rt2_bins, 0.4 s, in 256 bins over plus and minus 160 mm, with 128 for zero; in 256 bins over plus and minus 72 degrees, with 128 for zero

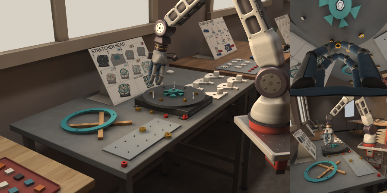R 716 -325 124, 20 -1 -98, -5 100 -2, 10, tips 18 -14 146, 18 12 146, -18 4 146, -18 -7 146. Base. Camera 954 1147 584, -12 -93 -34, -99 14 -2

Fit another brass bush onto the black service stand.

0 97 63 125 128 128 118 255 128 128 128 128 128 128 128 128 128 128 128 128 128 128 128
